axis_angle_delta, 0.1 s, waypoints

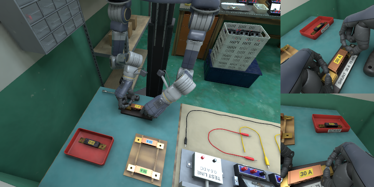R 462 -61 38, 22 30 -93, 81 -59 0, 0, tips 18 36 106, 19 57 109, 6 43 67, -9 40 59, -21 40 53. L 462 37 39, -22 -30 -93, -81 59 0, 0, tips 18 -35 107, 19 -55 108, 6 -43 66, -10 -40 59, -21 -40 53. Base. Camera 847 107 633, -62 -17 -77, -25 97 0

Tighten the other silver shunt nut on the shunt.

right position: -0.1 0.1 0.0; rotation: 0.16 0.38 -0.91 0.5; thumb: 0.1 0.6 -0.3; index: 0.2 -0.8 -0.5; middle: 0.0 0.0 -0.3; ring: -0.1 0.0 -0.2; little: 0.0 0.1 -0.1
left position: -0.2 0.0 -0.1; rotation: 0.74 -0.01 -0.67 0.3; thumb: 0.0 -0.7 -0.4; index: 0.1 0.8 -0.5; middle: 0.0 -0.1 -0.2; ring: 0.0 -0.1 -0.1; little: 0.0 -0.1 -0.2
base: 0.0 0.0 0.0
